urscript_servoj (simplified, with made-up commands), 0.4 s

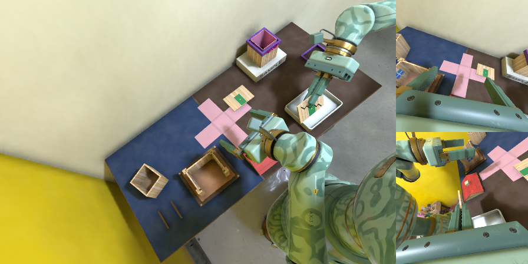R joints 37 46 -64 96 -84 64 -69, 359 -97 132, -19 84 -51, 87 -9 -48, 3. L joints 3 14 -42 118 -4 -85 -107, 437 102 143, 79 4 -61, 4 -100 -1, 110. Torso joints 416. Base. Camera 284 262 712, 37 -12 -92, -67 -72 -17
right: servoj([0.6421, 0.8089, -1.1149, 1.6807, -1.4729, 1.1184, -1.2125])
right: rq_move(248)
left: servoj([0.0605, 0.2409, -0.7295, 2.0585, -0.0643, -1.4909, -1.8691])
left: rq_move(0)
set_torso([0.416])
set_base([0.000, 0.000, 0.0000])

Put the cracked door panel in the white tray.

right: servoj([0.6146, 0.8810, -1.1042, 1.5469, -1.3627, 1.2830, -1.4352])
right: rq_move(254)
left: servoj([0.2403, 0.1101, -0.8229, 1.7341, -0.0643, -1.3616, -1.8831])
